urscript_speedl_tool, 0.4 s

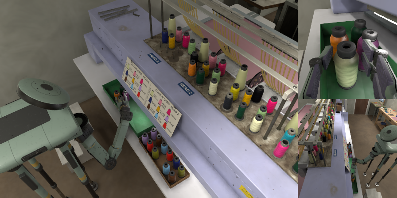R -317 1464 1312, -28 26 92, 96 0 29, 55. Base. Camera 1561, -5 75 66, 100 7 0

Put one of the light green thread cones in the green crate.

speedl(in_tool([0.148, 0.010, -0.105, -0.03, 0.01, 0.00]), a=5)
rq_move(138)
set_base([0.000, 0.000, 0.000])
